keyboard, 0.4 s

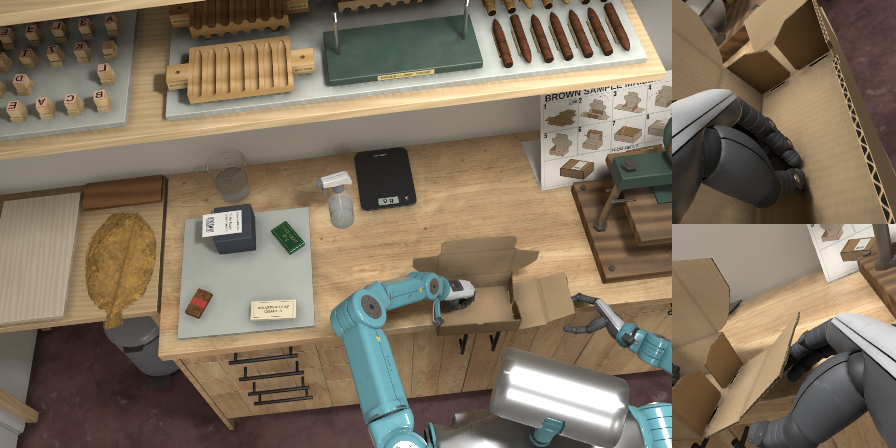R 473 1631 713, -91 39 10, 10 -1 99, 55, tips 15 12 124, 21 81 125, 4 82 125. L 201 1660 767, 3 100 2, -91 3 -41, 3, tips 16 -39 123, 21 -57 125, 5 -58 125. Base. Camera 1676, -7 84 53, 100 8 0

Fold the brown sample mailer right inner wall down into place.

R> r17 w32 i6 q11 l2 x12 thumb 1 8 0 index 0 -6 0 middle 0 -3 0 L> z5 thumb 0 3 0 index 0 -1 0
